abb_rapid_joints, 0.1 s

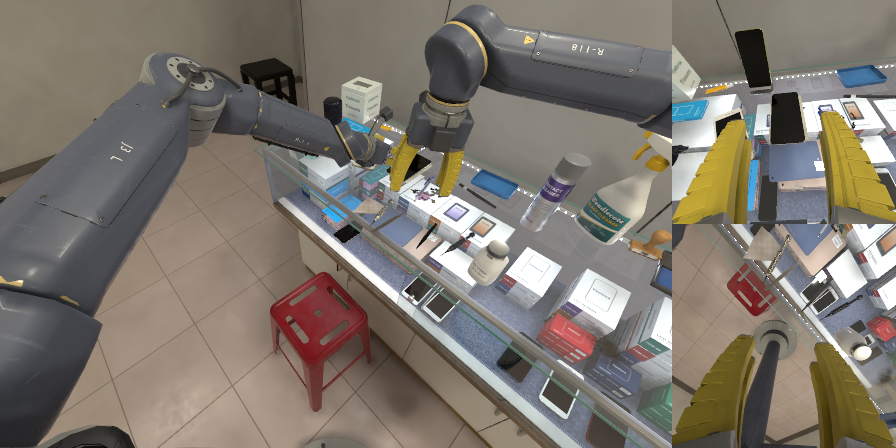R joints 98 29 -89 103 -117 110 -143, 562 -89 1117, 0 5 -100, 4 -100 -5, 73. L joints 96 10 -129 71 5 -14 -61, 847 -57 1010, 68 -56 -47, -63 -77 0, 87. Camera 99 11 1485, 68 9 -73, 14 -99 0
T_ROB_R: MoveAbsJ [98.0,29.0,-88.9,103.1,-116.7,109.9,-143.1], vmax, fine, tool0;
T_ROB_R: g_MoveTo 72.6;
T_ROB_L: MoveAbsJ [95.8,10.1,-128.7,70.6,4.9,-14.3,-60.7], vmax, fine, tool0;
T_ROB_L: g_MoveTo 87.1;

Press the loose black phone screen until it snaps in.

T_ROB_R: MoveAbsJ [98.0,28.9,-88.9,103.1,-116.7,109.9,-143.1], vmax, fine, tool0;
T_ROB_R: g_MoveTo 106.1;
T_ROB_L: MoveAbsJ [96.9,10.7,-129.0,72.2,5.3,-14.5,-60.5], vmax, fine, tool0;
T_ROB_L: g_MoveTo 86.7;
